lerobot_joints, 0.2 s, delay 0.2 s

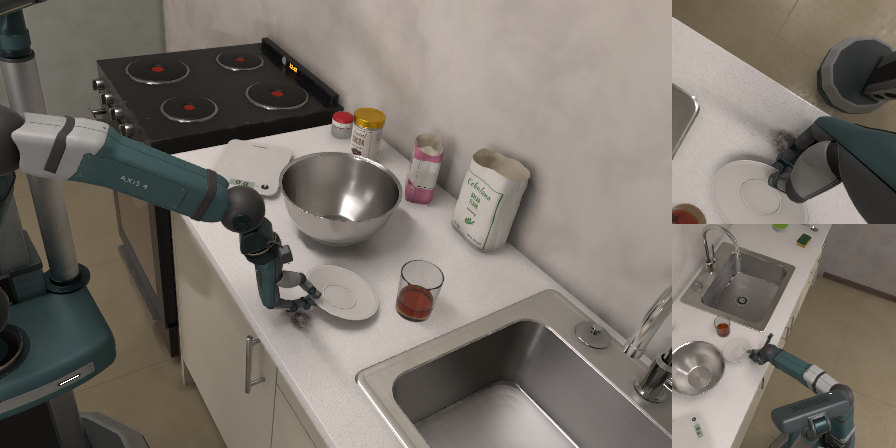R joints -63 11 104 40 169, 325 504 39, 29 83 -48, -7 -48 -87, 0, tips 16 37 123, 21 50 125, 5 51 124. Torso joints 460. Camera 919 13 797, -60 53 -60, 59 80 11
{"j1.pos": -63.1, "j2.pos": 11.4, "j3.pos": 104.3, "j4.pos": 39.8, "j5.pos": 169.0, "grip.pos": 0, "thumb_x.pos": 15.5, "thumb_y.pos": 37.3, "thumb_z.pos": 123.1, "index_x.pos": 20.7, "index_y.pos": 50.3, "index_z.pos": 124.5, "middle_x.pos": 5.3, "middle_y.pos": 50.9, "middle_z.pos": 124.2, "t1.pos": 459.7}

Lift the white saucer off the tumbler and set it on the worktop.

{"j1.pos": -62.8, "j2.pos": 19.9, "j3.pos": 89.6, "j4.pos": 61.3, "j5.pos": 169.3, "grip.pos": 21, "thumb_x.pos": 15.5, "thumb_y.pos": 28.9, "thumb_z.pos": 123.6, "index_x.pos": 22.0, "index_y.pos": 62.5, "index_z.pos": 124.9, "middle_x.pos": 4.3, "middle_y.pos": 66.2, "middle_z.pos": 125.2, "t1.pos": 459.7}
